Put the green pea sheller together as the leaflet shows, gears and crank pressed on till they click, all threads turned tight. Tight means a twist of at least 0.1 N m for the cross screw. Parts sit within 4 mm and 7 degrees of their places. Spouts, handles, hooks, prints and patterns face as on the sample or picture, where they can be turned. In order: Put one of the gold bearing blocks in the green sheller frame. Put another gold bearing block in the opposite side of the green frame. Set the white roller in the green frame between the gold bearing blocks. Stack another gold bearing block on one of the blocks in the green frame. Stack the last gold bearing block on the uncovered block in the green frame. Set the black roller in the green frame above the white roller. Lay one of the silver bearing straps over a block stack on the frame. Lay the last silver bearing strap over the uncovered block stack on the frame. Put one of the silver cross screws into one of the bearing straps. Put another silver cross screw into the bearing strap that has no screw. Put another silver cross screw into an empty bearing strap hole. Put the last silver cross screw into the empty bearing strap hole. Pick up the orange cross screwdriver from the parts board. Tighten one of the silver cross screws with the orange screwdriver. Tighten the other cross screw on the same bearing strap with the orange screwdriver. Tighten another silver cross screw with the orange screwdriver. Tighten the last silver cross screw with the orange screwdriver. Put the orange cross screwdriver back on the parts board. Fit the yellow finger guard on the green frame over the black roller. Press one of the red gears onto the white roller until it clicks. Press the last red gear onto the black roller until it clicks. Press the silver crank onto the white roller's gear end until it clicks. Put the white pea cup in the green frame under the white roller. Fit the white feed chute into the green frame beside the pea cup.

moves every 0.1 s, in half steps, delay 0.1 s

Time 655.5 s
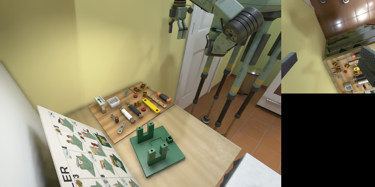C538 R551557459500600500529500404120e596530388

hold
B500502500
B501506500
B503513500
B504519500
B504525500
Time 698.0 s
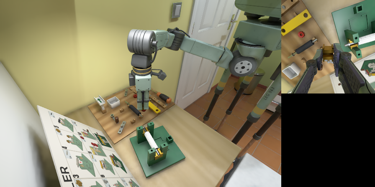C538 R501591343501600500522500403022e541553424

R512494417500462500500
R508512435499470502500
R504526465499482502500
R503532488
R500522500
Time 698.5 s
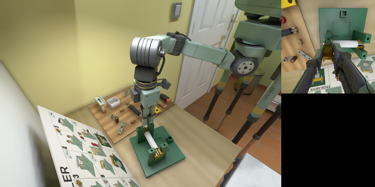C538 R503595331500600500540500409022e539555412

R499508502
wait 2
R500500500
R500502500498500499500
R500506500
R500508500
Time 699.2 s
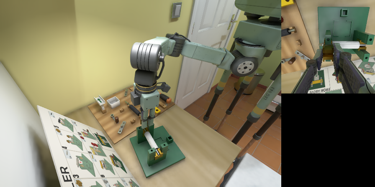C538 R503597332500600500540499408022e538556413

R500510500
R500510500
R500510500
R500508500
R500508500
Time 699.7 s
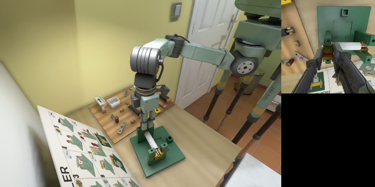C538 R503600331500600499540499408022e538557413

R500508500
R500510500
R500510500
R499510502
R499508502
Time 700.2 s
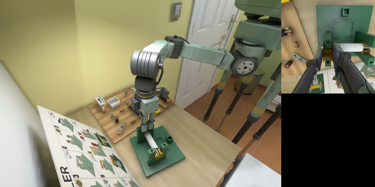C538 R503603332500600499540499408022e538558413

R500508500
R500510500
R500510500
R500506500
hold
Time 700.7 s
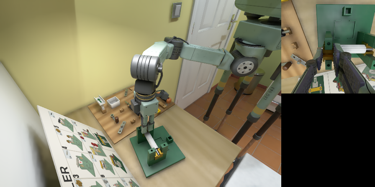C538 R503605332500600499540499408022e538560414

hold
R500500500500500500512
hold
hold
hold
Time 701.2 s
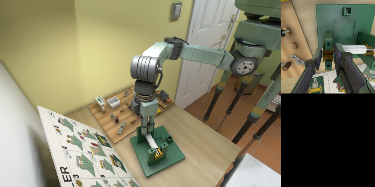C538 R503605332500600499540499408033e538560414

hold
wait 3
R500480500
R501460503500504500496
R502452524500520500500
R501458549500540500500
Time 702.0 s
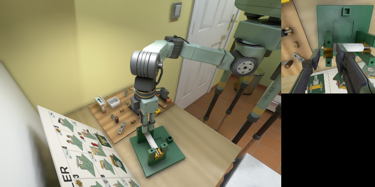C538 R503598334500600499534499406030e539556415

R500478570500554500500
R501502580500564500500
R500512582501566498500
R501512584501566498500
R501512584501566498500
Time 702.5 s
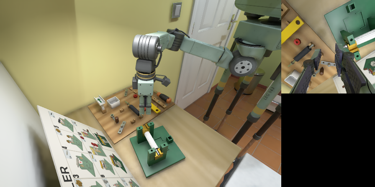C538 R503597353500600499482499402030e543554435

R502510583500566500500
R502512583500568500500
R502512583501566498500
R501512584501566498500
R502510583501566498500
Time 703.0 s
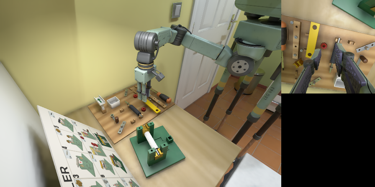C538 R504600376500600499427499431030e553553453

R501510584501568498500
R502512583500566500500
R502512583500566500500
R501512580501564498500
R501524566501554498500
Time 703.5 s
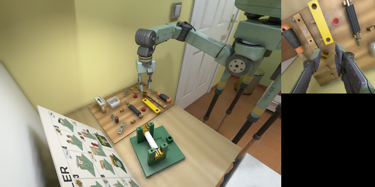C538 R505603399500600499401500488030e565552468

R500538551500542500500
R500542528500522500500
R501540510
R500524500
R500508500
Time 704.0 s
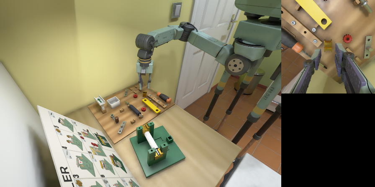C538 R505613408500600500401500515030e569556472

R500500500
hold
R500502500
R500512500
R500522500
R500528500
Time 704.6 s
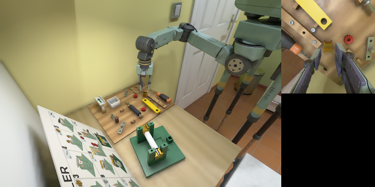C538 R505615408500600500401500514030e568557473

R500528500
R500526500e498520503
R500520500
R500512500
hold
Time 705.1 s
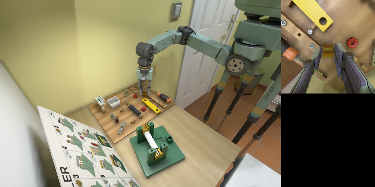C538 R505622408500600500401500514030e568561473

hold
R500500500500500500470
hold
hold
hold
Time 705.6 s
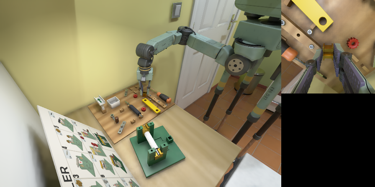C538 R505622408500600500401500514022e568561473

hold
hold
hold
hold
R500480500
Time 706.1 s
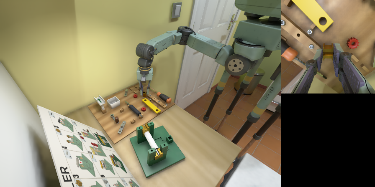C538 R505622408500600500401500514021e568561473

R500460496
R503442476500506500500
R504436454500514500500
R505446429502522501500
R508464409500526500500
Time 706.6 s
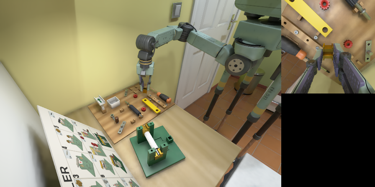C538 R506608399500600500403500524021e564553467

R509476403500528500500
R510478401500530500500
R509478403500528500500
R509476403497528501500
R507476402497528501500
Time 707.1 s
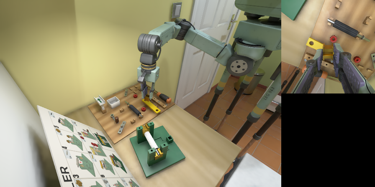C538 R508602371500600500413500550021e553546449

R508478405500528500500
R509478403500528500500e467498422
R510476401499528502500e465512421
R510478401499530502500
R509478403499530502500
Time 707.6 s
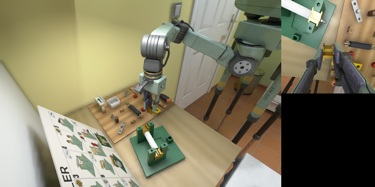C538 R510595342500600500432500573021e545544427

R510476401499528502500
R509478403499528502500
R507478402497528501500
R508480405498528499500
R508496421500524500500
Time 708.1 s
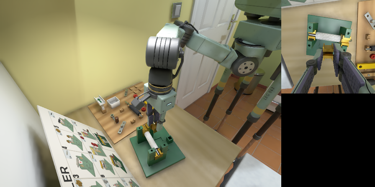C538 R512589317501600500452500588021e543541401

R506514439499518502500
R503528464499510502500
R500532488499504502500
R500522500
hold
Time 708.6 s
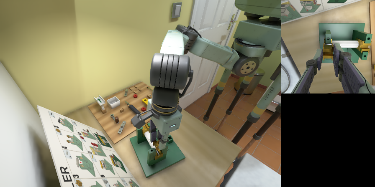C538 R513595309499600500460500592021e543544394

R500500500
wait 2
R500502500
R500504500
R500508500
R500510500501500498500
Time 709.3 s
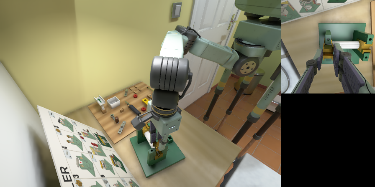C538 R513597309500600500460500592021e543544394

R500510500
R500508500
R500508500
R500508500
R500510500
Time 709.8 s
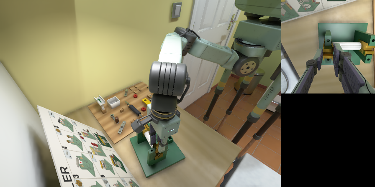C538 R513600309500600500460500592021e542545394

R500510500
R501508498
R501508498
R500510500
R500510500
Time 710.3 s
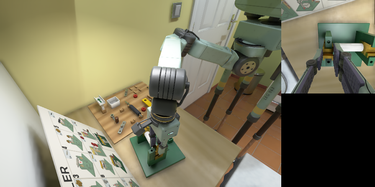C538 R513602308500600500460500592021e542547394

R500508500
R500508500
R500508500
hold
hold
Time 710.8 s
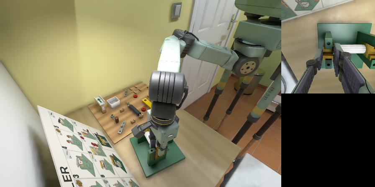C538 R513604308500600500460500592021e541548394

hold
R500500500500500500512
hold
hold
hold
hold
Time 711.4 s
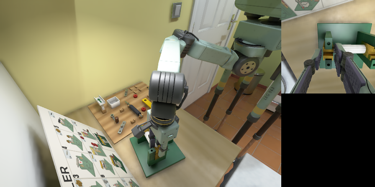C538 R513604308500600500460500592034e541548394

hold
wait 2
R500478500
R500458504500502500500
R492452530500516500500
R479460559500534500500
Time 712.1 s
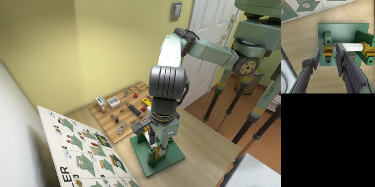C538 R512597311500600500465500594034e542544396

R469480584500548500500
R465502598500556500500e494510585
R464512604500560500500e495520590
R463514601500560500500
R464512600500560500500
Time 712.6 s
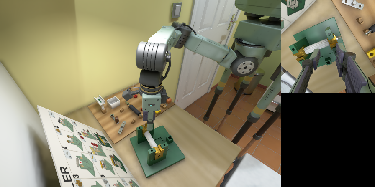C538 R504596334500600499510501599034e543544418

R465512602501560498500
R464512604501560498500
R465514598501558498500e513520568
R466522592500554500500e508530561
R470534582500548500500e510526553
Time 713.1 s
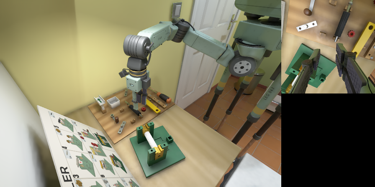C538 R495600362500600499562500578034e547546437

R479546559502534501500e508522537
R489552531502518501500e502518520
R497552512
R499544506501502498500
R499524502
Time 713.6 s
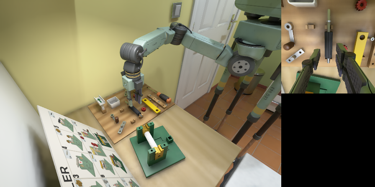C538 R491613373500600500578500562034e548552444

R501508498500500500500
hold
R500498500
hold
hold
R500512500
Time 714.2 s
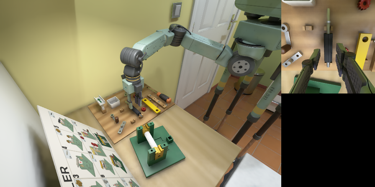C538 R491614373500600500578500562034e548552444

R500524500
R500530500
R500528500
R500526500
R500522500
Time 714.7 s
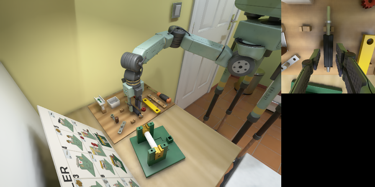C538 R491621373500600500578500562034e547555444

R500512500
hold
hold
R500500500500500500466
hold
